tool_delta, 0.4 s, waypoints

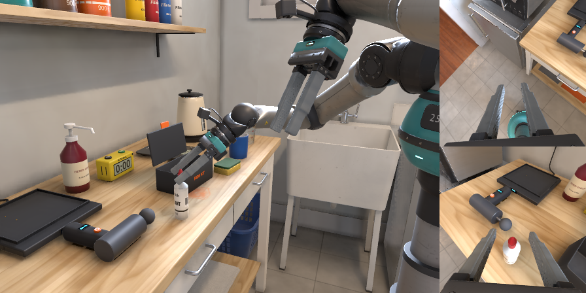R -104 317 778, -75 63 -23, -28 2 96, 60. L 102 116 490, -41 86 -29, -41 11 91, 30. Camera 1341, 0 30 96, 100 -1 0

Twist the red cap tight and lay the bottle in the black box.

R496503502503549498496 L488510514514474461500
